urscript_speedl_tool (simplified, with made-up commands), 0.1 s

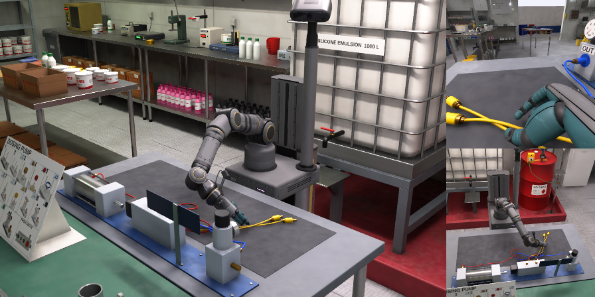R 63 787 1452, 67 71 22, 27 4 -96, 9, tips 13 23 104, 13 53 105, 5 36 62. Base. Camera 1696, -1 34 94, 100 2 0

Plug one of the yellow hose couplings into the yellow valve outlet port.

speedl(in_tool([-0.017, 0.000, 0.022, 0.00, 0.00, 0.00]), a=5)
rq_move(230)
set_thumb([-0.005, -0.014, 0.000])
set_index([0.000, 0.000, 0.000])
set_middle([0.001, 0.009, 0.003])
set_base([0.000, 0.000, 0.00])
